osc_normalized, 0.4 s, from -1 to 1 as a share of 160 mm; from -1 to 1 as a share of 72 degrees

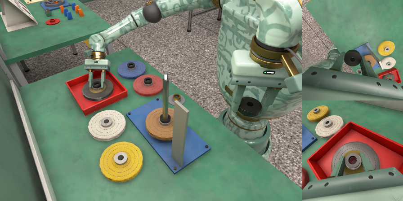R 609 -363 40, 34 65 -68, 89 -46 0, 45. L 342 235 346, -1 0 -100, 85 -52 -1, 45. Base. Camera 642 450 675, -25 -67 -70, -92 38 -4

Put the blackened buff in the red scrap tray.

[-0.006, -0.003, 0.031, 0.001, 0.002, -0.002, -0.09, 0.000, 0.000, 0.000, 0.000, 0.000, 0.000, 0.36, 0.000, 0.000, 0.000]
